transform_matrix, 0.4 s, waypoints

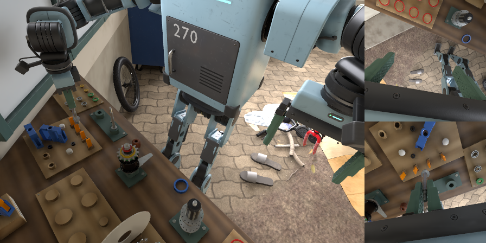R 413 -237 979, 1 1 -100, -34 -94 -1, 9. L 307 380 1149, 0 0 -100, 0 -100 0, 110. Base. Camera 626 336 1427, -60 -40 -69, -62 78 8
right matrix: 0.940 -0.341 0.010 0.413 -0.341 -0.940 0.006 -0.237 0.008 -0.009 -1.000 0.979; gripper: 0.009
left matrix: 1.000 0.002 0.001 0.307 0.002 -1.000 -0.001 0.380 0.001 0.001 -1.000 1.149; gripper: 0.110
base: 0.000 0.000 0.000

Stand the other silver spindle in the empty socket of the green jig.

right matrix: 0.940 -0.341 0.005 0.326 -0.341 -0.940 0.000 -0.272 0.005 -0.002 -1.000 0.965; gripper: 0.000
left matrix: 1.000 0.002 0.001 0.307 0.002 -1.000 0.000 0.380 0.001 0.000 -1.000 1.149
